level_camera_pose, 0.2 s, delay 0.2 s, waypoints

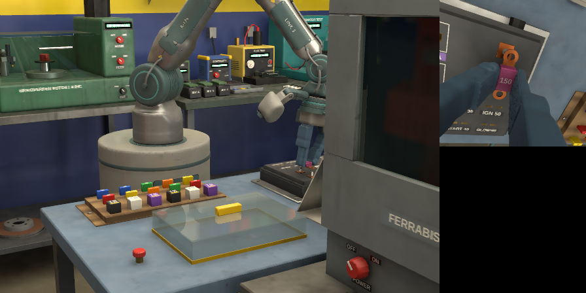R 218 417 1536, -18 98 -10, -85 -20 -49, 18. Base. Camera 499, 0 24 97, 100 0 0
R555604634482598490415480451018 B500500500

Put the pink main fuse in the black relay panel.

R555606634482598490415479451000
